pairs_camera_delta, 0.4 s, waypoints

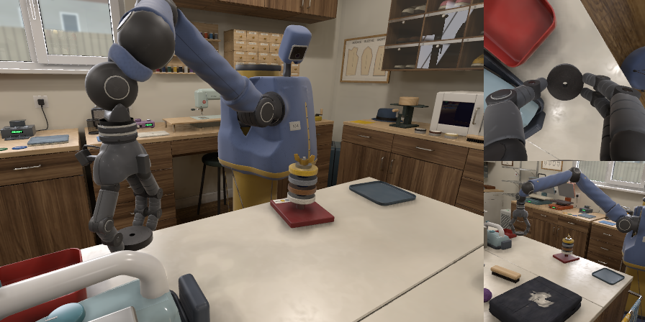R -208 132 525, 0 95 30, 25 -29 92, 62, tips 0 -43 176, 15 42 178, -15 42 178. Base. Camera 1242, 1 -96 -29

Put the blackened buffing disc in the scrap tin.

position x=-138 y=+13 z=-93 rotation rx=-0.4 ry=-1.4 rz=+0.1 grip=-15 thumb thumb_x=+0 thumb_y=+8 thumb_z=-2 index index_x=+0 index_y=-7 index_z=-1 middle middle_x=+0 middle_y=-7 middle_z=-1 | base forward=+0 left=+0 turn_left=+0.0
